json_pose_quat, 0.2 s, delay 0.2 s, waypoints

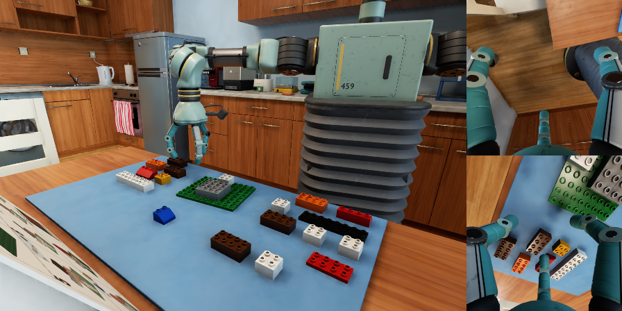R 327 -442 829, 2 1 -100, 97 -25 1, 83, tips 0 -49 147, 43 25 147, -43 25 147. L 496 300 1010, 0 0 -100, 0 -100 0, 142, tips 0 82 147, 71 -41 147, -71 -41 147. Base. Camera 945 -98 1050, -90 -32 -31, -34 94 0
{"right": {"position": [0.327, -0.442, 0.829], "rotation": [0.002, 0.790, 0.614, 0.008], "gripper": 0.083, "thumb": [0.000, -0.049, 0.147], "index": [0.043, 0.025, 0.147], "middle": [-0.043, 0.025, 0.147]}, "left": {"position": [0.496, 0.300, 1.010], "rotation": [0.000, 1.000, 0.000, -0.001], "gripper": 0.142, "thumb": [0.000, 0.082, 0.147], "index": [0.071, -0.041, 0.147], "middle": [-0.071, -0.041, 0.147]}, "base": [0.000, 0.000, 0.000]}

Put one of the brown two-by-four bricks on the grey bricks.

{"right": {"position": [0.316, -0.497, 0.815], "rotation": [-0.001, 0.808, 0.589, 0.000], "gripper": 0.084, "thumb": [0.000, -0.050, 0.147], "middle": [-0.044, 0.025, 0.146]}, "left": {"position": [0.496, 0.301, 1.010]}, "base": [0.000, 0.000, 0.001]}
